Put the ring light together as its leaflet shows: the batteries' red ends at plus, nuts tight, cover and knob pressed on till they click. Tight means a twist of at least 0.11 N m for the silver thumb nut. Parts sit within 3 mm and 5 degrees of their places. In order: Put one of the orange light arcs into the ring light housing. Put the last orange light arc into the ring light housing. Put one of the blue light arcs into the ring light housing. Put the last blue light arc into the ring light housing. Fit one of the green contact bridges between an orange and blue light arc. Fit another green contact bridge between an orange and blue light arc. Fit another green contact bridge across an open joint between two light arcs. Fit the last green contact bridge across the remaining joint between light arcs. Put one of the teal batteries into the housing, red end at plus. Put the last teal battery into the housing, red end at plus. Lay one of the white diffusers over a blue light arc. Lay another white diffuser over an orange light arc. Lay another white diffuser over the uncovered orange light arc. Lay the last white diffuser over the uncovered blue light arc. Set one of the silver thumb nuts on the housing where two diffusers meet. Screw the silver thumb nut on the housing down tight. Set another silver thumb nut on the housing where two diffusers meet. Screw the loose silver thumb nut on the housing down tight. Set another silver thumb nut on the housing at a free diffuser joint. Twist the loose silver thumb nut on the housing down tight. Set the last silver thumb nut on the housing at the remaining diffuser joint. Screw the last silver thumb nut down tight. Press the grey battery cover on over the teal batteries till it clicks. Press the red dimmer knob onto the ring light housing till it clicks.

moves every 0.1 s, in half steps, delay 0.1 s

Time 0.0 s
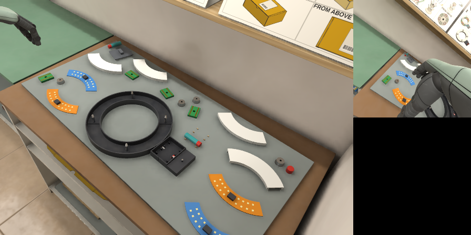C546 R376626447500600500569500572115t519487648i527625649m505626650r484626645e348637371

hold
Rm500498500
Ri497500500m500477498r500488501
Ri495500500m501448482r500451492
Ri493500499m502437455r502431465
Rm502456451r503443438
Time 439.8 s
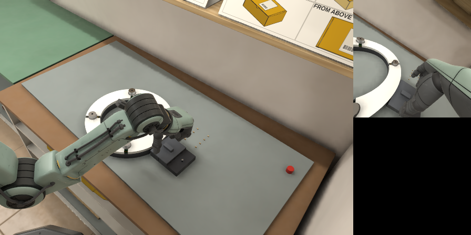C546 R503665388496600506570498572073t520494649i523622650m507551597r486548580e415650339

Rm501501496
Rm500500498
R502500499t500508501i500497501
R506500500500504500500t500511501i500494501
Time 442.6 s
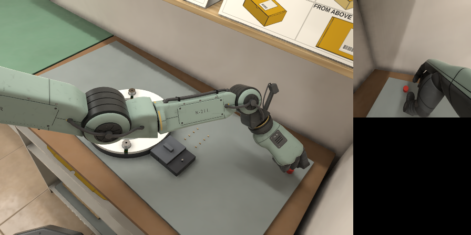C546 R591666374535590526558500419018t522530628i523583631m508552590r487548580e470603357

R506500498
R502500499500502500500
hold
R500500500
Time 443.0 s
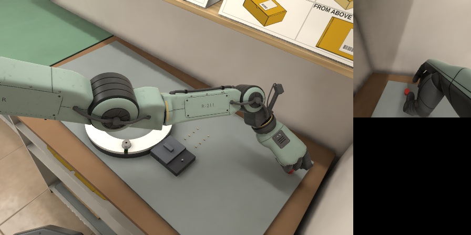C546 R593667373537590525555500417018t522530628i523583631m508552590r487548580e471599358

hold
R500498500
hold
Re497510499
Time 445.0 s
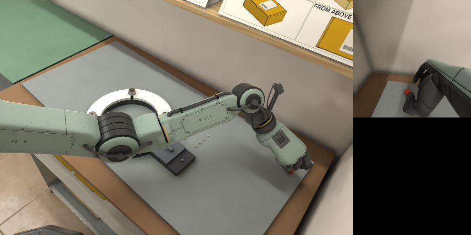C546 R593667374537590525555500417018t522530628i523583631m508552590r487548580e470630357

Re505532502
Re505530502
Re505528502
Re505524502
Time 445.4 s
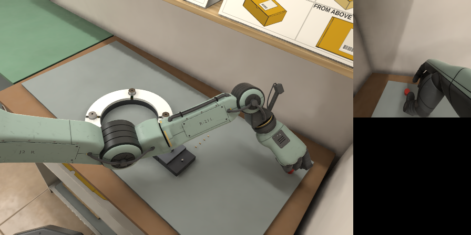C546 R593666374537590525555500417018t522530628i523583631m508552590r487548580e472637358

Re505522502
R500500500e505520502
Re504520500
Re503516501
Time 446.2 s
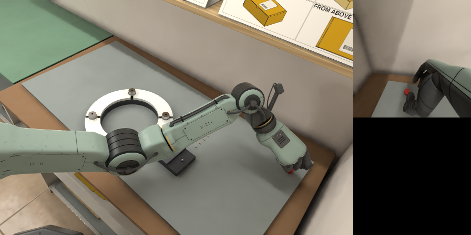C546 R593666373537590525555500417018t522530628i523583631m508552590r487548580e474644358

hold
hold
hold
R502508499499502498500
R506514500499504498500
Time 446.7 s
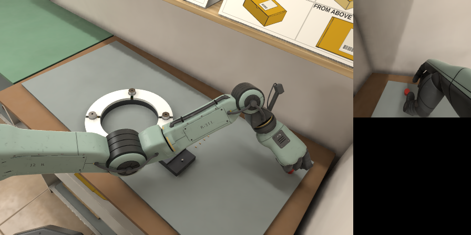C546 R593667373537590525555500416018t522530628i523583631m508552590r487548580e474645358

R515518499502508499500
R520518497501512497500
R522520496501514497500
R518524497501512497500
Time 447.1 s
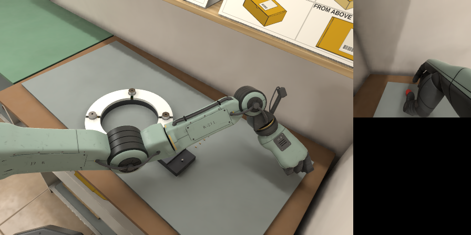C546 R597671373540589522549500413018t522530628i523583631m508552590r487548580e476639359

R511524500501508497500
R504526500
R502520499
R499512498
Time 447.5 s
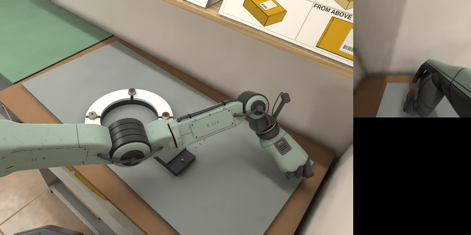C546 R599676373542588521545500410018t522530628i523583631m508552590r487548580e476637360

R500504500
hold
hold
hold
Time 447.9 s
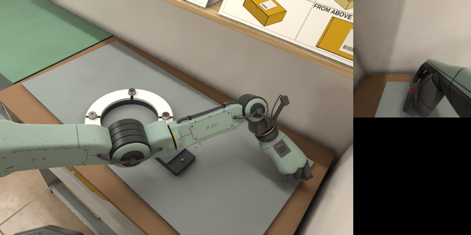C546 R599677373542588521545500410018t522530628i523583631m508552590r487548580e476637360

R500508500
R500518500
R499528498
R499530498
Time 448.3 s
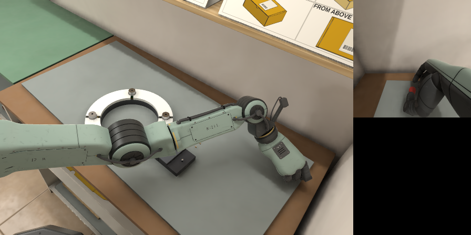C546 R599681373542588521545500410018t522530628i523583631m508552590r487548580e476638360

R500522500
R500510500
R500504500
hold
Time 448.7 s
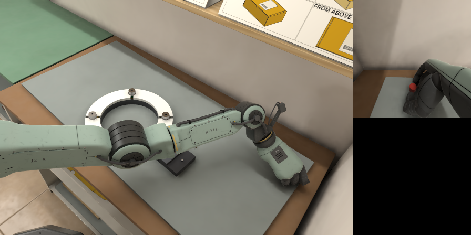C546 R599684372542588521545500410018t522530628i523583631m508552590r487548580e476638360

hold
Rt500501500i500498500
Rt500505500i500495500
hold
Ri501495500
Ri501495500
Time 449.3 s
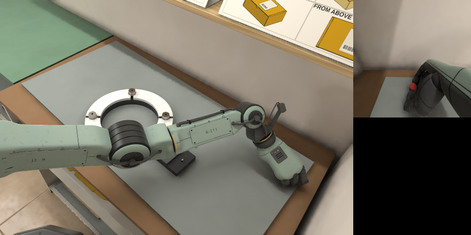C546 R599684372542588521545500410012t522534628i523578631m508552590r487548580e476638360

Rt500501500i501495500
Rt500502500i500495500
Rt500499500i500499500
Rt501504498i501495497m500500498r500500498
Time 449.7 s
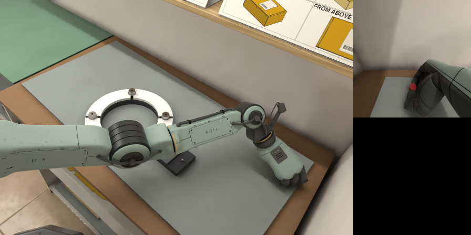C546 R599684372542588521545500410008t522535629i524573631m508552590r487548580e476638360

Rt501511495i502490494m500499496r500500496
R500498500t502515493i503486492
R500490500t501514494m500500496r500500496
R498478501t501515494i502485492m500500496r500500497
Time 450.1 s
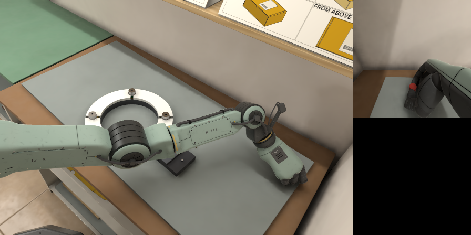C546 R599684372542588521545500411006t523537628i525573630m508552586r487549576e476638360

R496456500500498500500m500500496r500500497
R489440500500494500500m500500496r500501497
R481446501500488500500
R474466499500482500500i503484492m500500496r500501497
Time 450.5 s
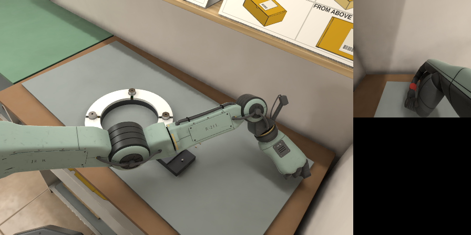C546 R597673373542588523548500412006t523537628i524573630m508552581r486549572e475642359

R472484500500480500500
R473496502501480502500m500501497r500501497
R479500501501486502500
R489500500500494500500
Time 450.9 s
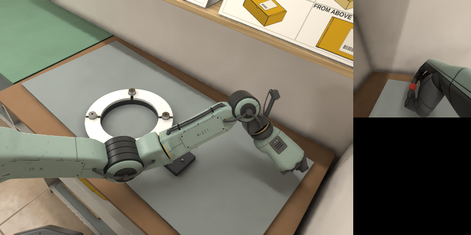C546 R592670373538588528558500419006t523537628i524573631m508552577r486550569e471651356

R496502500500498500500m500501499r500501499
R500500500
hold
hold
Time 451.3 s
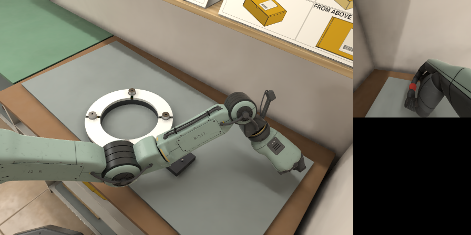C546 R590670373537588529561500421007t523537628i524573631m508554576r486551568e470653356

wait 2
R500500500
Re497494499
R500502500e496490500
Re495488498
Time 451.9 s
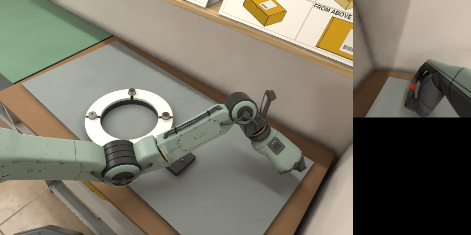C546 R591670373537588529561500421007t523537628i524573631m508554576r486551568e470652356

Re495488498
Re493484498
Re493480498
Re493478498
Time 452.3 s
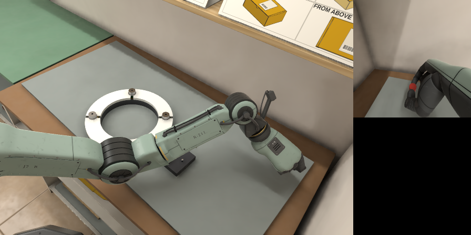C546 R591670373537588529561500421007t523537628i524573631m508554576r486551568e469648355

Re493476498
Re492474497
Re493472498
Re493472498
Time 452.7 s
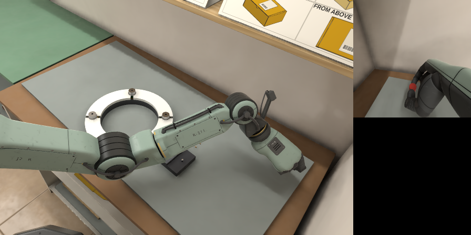C546 R591670373537588529561500421007t523537628i524573631m508554576r486551568e467642355

Re493472498
Re493472498
Re493470498
Re495468498
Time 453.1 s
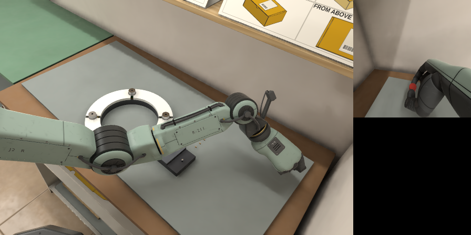C546 R590671373537588529561500421007t523537628i524573631m508554576r486551568e466635354

Re496468500
Re496468500
Re496466500
Re497464499
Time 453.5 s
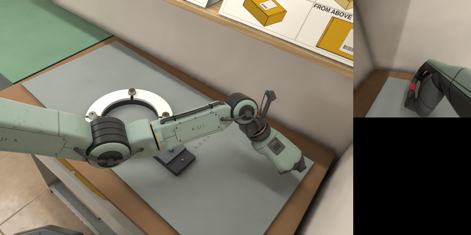C546 R591670373537588529561500421007t523537628i524573631m508554576r486551568e465628354

R500498500e497468499
Re498474501
Re500480500
Re500484500
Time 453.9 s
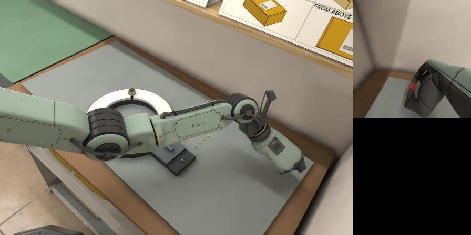C546 R591670373537588529561500421007t523537628i524573631m508554576r486551568e465621354

R498498501
Re500494500
hold
hold
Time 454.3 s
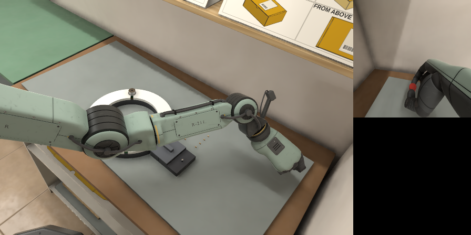C546 R590670373537588529561500421007t523537628i524573631m508554576r486551568e465620354

hold
hold
R496498500500496500500
R487498501500490500500
R472500500500482500500
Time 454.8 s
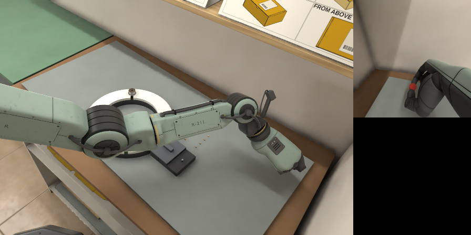C546 R590670373536588530563500422007t523537628i524573631m508554576r486551568e463622353

R459500499500474500500
R447500501500464500500
R437500503500456500500
R430500501500452500500
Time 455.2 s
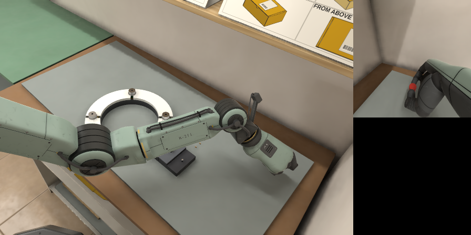C546 R579670374529588536579500438007t523537628i524573631m508554576r486551568e452636347

R426500502503450501500
R424500503503448501500
R424500503503446501500
R422500504501446502500
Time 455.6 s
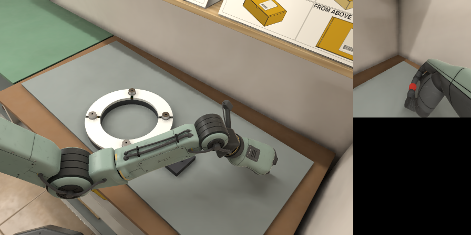C546 R562670374514588545596499472007t523537628i524573631m508554576r486551567e441646339

R423498506501446502500
R423500506503444501500
R423500506503446501500
R423500506501446502500
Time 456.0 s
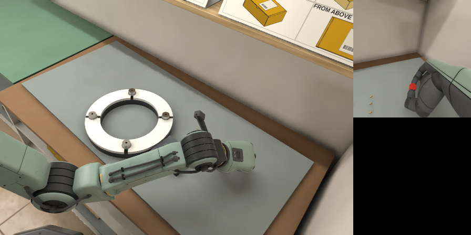C546 R544670376495589546599499512007t523537628i524573631m508554576r486551567e436650334

R423500506501446502500
R425500505501446504500
R426498507501446504500
R432502507501452502500
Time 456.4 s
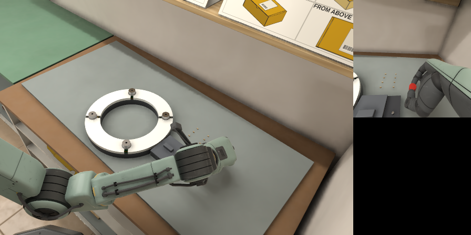C546 R526670377477589540586499550007t523537628i524573631m508554576r486551567e434651332

R443510507501460502500
R459518505501470504500t499515493i503484491
R477524502501482504500
R489524500
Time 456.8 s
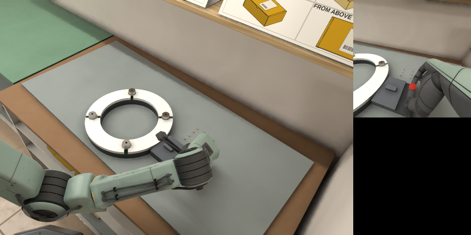C546 R514673378467588533570499571007t522537628i524573631m508554576r486551567e433651331

R496516500499498503500
R500506500
hold
R500502500
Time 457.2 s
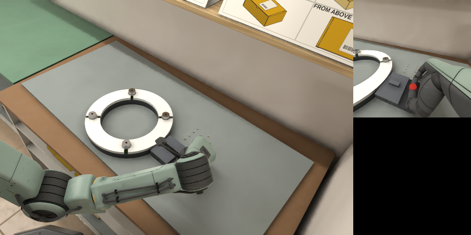C546 R514676378465588532569500573006t520537628i524573631m508554576r486551567e433651332

Rt502514494
hold
hold
R498502501
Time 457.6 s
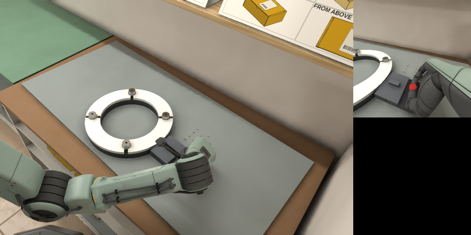C546 R514676378465588532569500573006t520537628i524573631m508554576r486551567e433651332

R497504499
R497506499
R500508500
R500510500
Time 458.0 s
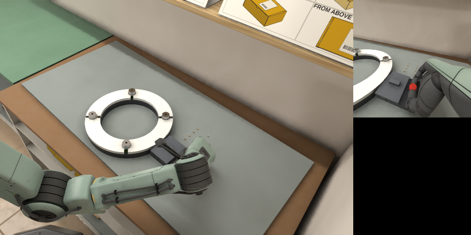C546 R513677377465588532569500573006t520537628i524573631m508554576r486551567e433652331

R500510500
R500508500
R500504500
hold
